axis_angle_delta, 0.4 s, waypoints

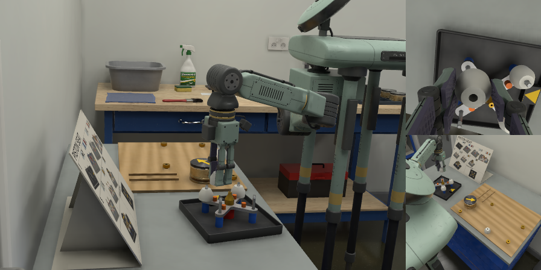R 605 476 1001, 0 -1 -100, 34 -94 1, 38. Base. Camera 874 1636 1415, -18 -95 -25, -98 18 5

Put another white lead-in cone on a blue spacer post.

position: 0.4 0.9 0.0; rotation: 0.97 -0.21 -0.08 0.7; gripper: 2.8
base: 0.0 0.0 0.0
